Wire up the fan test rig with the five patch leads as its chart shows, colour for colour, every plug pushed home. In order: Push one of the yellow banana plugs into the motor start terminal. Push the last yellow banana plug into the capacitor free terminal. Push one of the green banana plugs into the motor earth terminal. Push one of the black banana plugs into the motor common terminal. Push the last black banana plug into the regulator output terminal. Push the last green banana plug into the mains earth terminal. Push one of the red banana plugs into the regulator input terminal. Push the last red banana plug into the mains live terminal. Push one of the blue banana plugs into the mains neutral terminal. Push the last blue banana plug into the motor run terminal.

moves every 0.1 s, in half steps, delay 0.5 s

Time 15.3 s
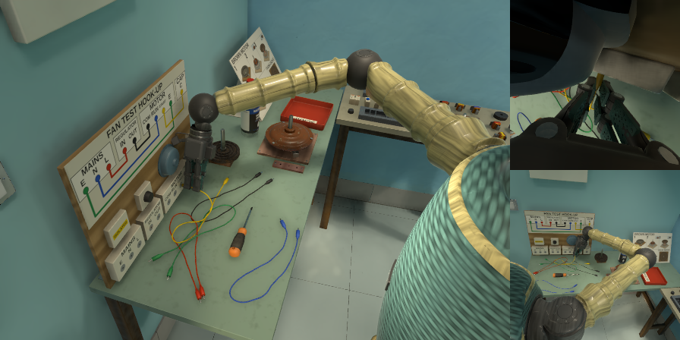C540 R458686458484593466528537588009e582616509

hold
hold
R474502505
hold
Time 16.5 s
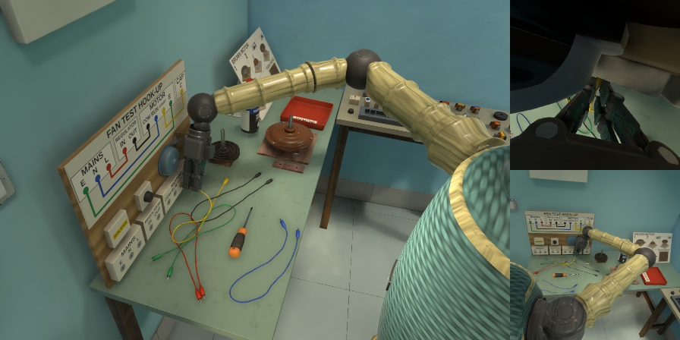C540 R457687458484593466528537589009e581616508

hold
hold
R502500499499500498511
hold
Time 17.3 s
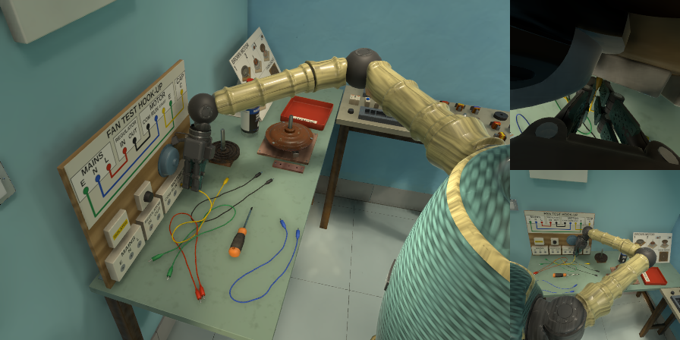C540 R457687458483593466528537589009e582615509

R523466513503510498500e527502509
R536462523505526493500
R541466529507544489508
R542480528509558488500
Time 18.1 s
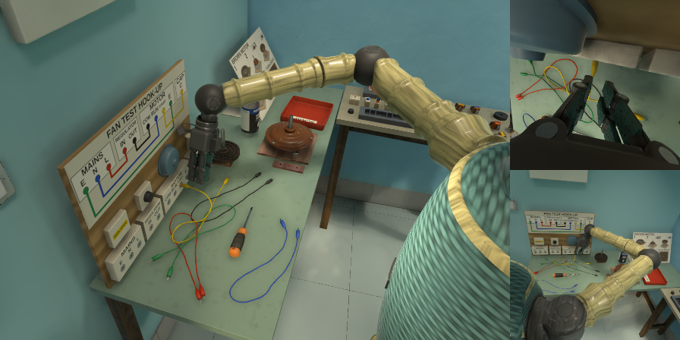C540 R463680462482594471541534585021e588614510

R541502529507568499500e541492506
R541502529505568503500e539494505
R539504527505568506500e539498505
R540504527505568509500e539504505
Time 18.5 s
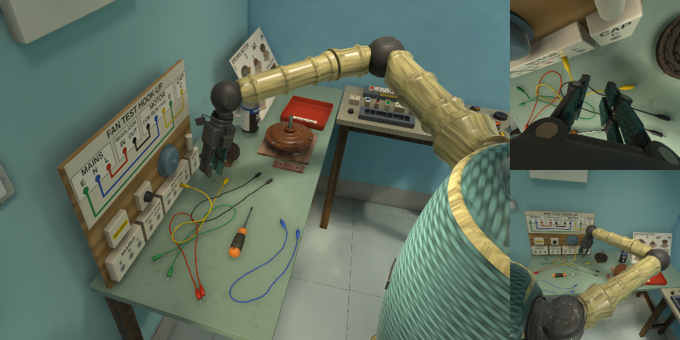C540 R472678469478597487579525556028e597608513

R535504526506560511500
R529504520505548509500
R517502512502530506500
R508502504500514503500
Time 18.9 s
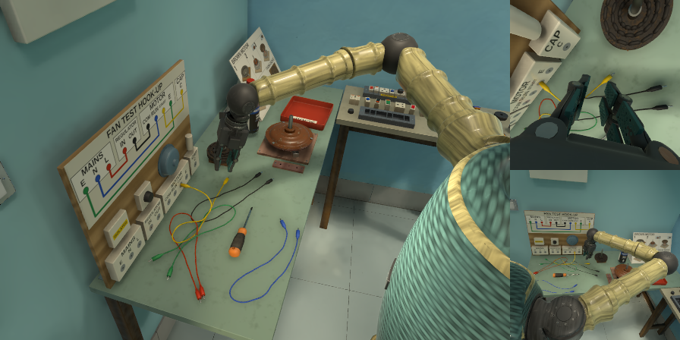C540 R481679475475597504596525511028e607606514

hold
hold
R499498498
hold
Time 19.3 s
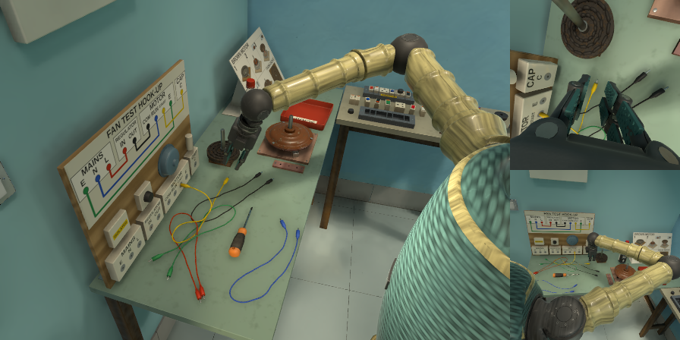C540 R488679480472594518591532473028e614606515

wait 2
R495508497498500494500
R487520493494500487500
R479532489490502480500
R474540487489504476500
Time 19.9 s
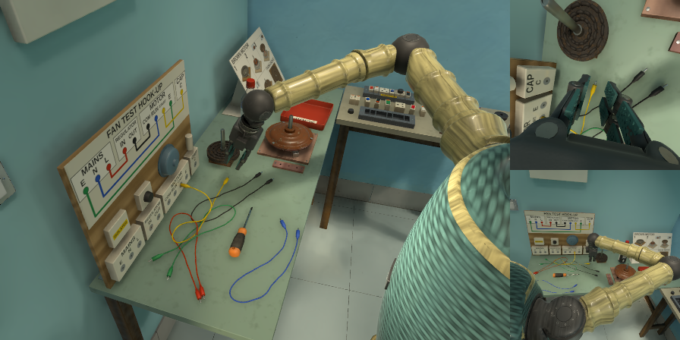C540 R489680481472594519590533470028e615606515

R473542485486504473500e423512490
R474542483486502473500e423518487
R480540488490502480500
R488536491494502487500
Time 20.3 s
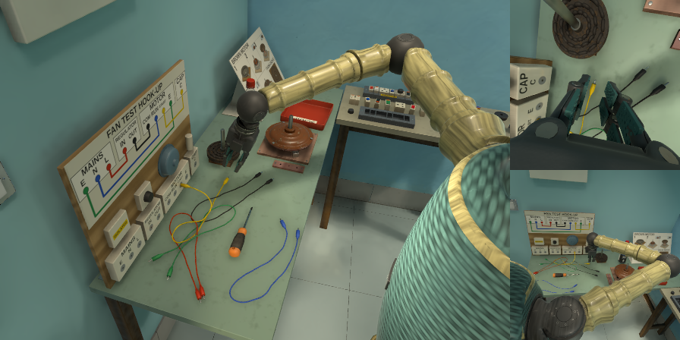C540 R487683480478596516592526469028e611606514

R496528495
R499522498
R500516500
R499512498
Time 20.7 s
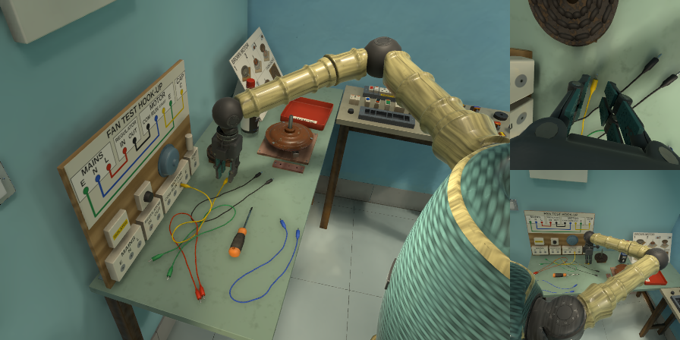C540 R481692477498600506594504465028e595608512

R497508490
R494508482e488510497
R493510478
R494512479500500500472
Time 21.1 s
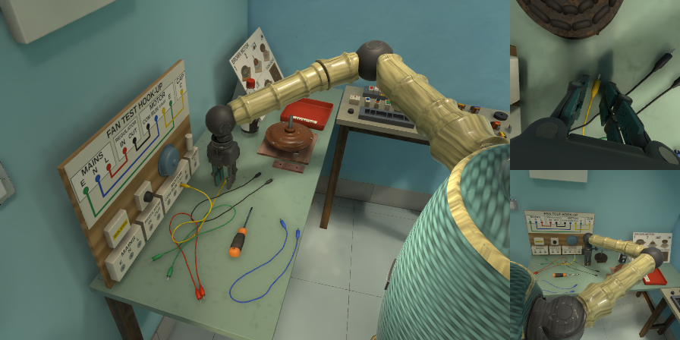C540 R480698476502600505594500465028e590610511

R496512485
hold
hold
hold
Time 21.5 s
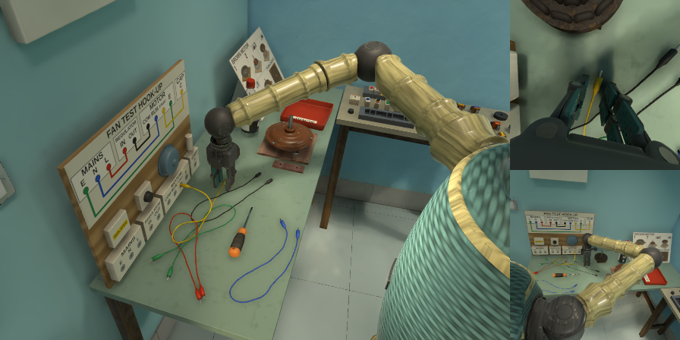C540 R479698474502600505594500465028e588611511

hold
R500494497
R499478498500494500500
R498460504503472498500e499482498
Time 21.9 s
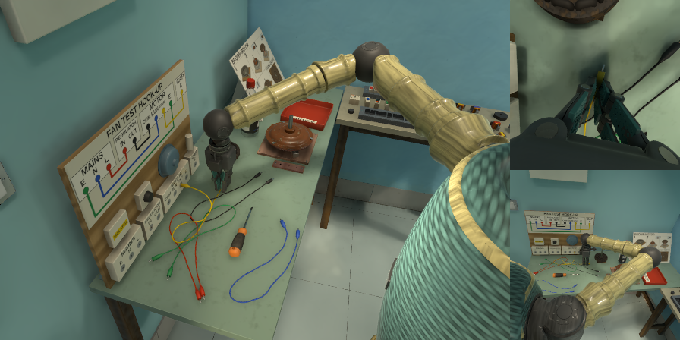C540 R479698472502600505594500465009e587611510

R499452506508448494500e499478498
R498462507511432491500e492478496
R495476507511424491500e485480494
R495486507511422489500e485482494
R495486507510424487500e485486494
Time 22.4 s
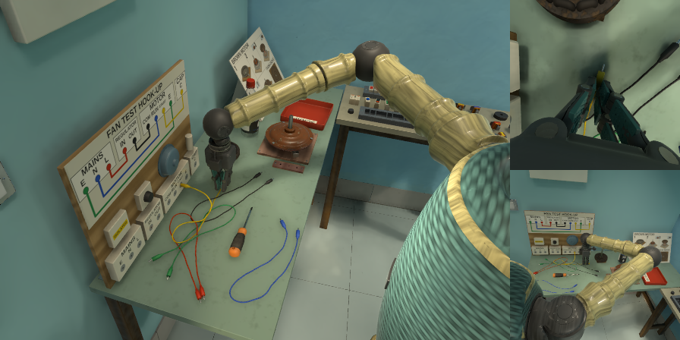C540 R479697472502600505594500466009e587610510

R495488507510424484500e485486494
R496488508511422481500e484480492
R493490508509424480500e484480492
R490492510509428480500e481486492
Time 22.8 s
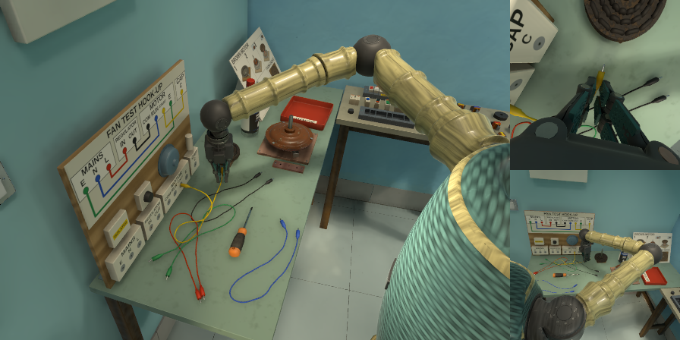C540 R478689474503599512599495513009e586605510

R483498514508438481500e478490492
R473502514508450484500e470490488
R469504512505470491500e474496490
R473504508
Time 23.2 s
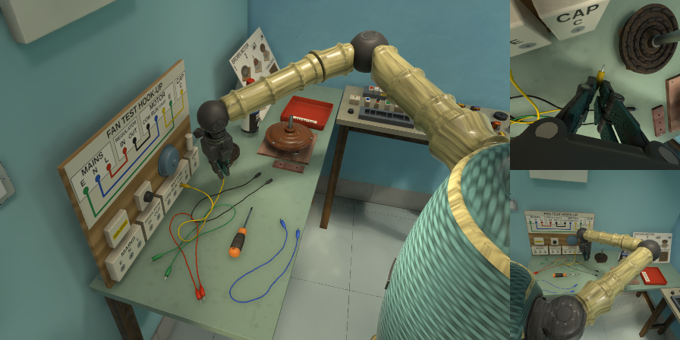C540 R477687476504597522574482565009e583602508

R485502504500498500500
hold
hold
hold
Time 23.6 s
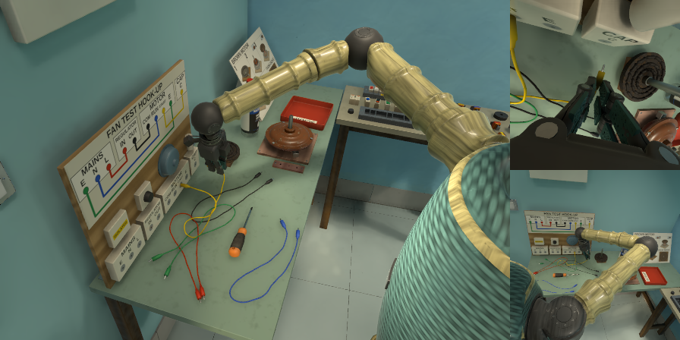C540 R474686479505595530534470589009e577599506

hold
R493500501
R486500501
R486500501
